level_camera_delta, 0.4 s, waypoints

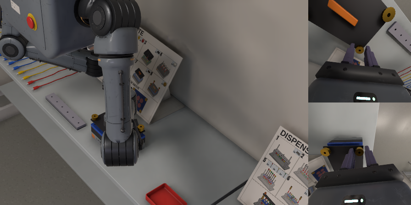R -71 1266 1308, 0 100 0, -66 0 -75, 32. L -88 1266 1486, 0 100 0, -90 0 43, 32. Base. Camera 1381, 3 64 77, 100 -4 0

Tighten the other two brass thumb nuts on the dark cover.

R501500501500395501500 L501501500500395501500 B500500500
